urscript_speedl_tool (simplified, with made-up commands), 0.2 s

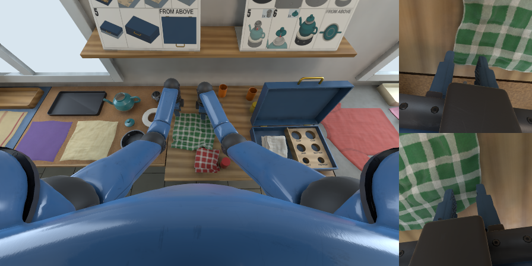R 25 755 510, 0 100 0, 11 0 99, 31. L -137 755 534, 0 100 0, -9 0 -100, 33. Base. Head 0 63. Camera 798, 0 89 45, 100 0 0

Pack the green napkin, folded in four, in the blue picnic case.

right: speedl(in_tool([-0.001, -0.004, 0.025, 0.00, 0.00, 0.00]), a=5)
right: rq_move(171)
left: speedl(in_tool([0.001, 0.008, 0.020, 0.00, 0.00, 0.04]), a=5)
left: rq_move(166)
set_base([0.000, 0.000, 0.00])
set_head([0.00, 0.00])
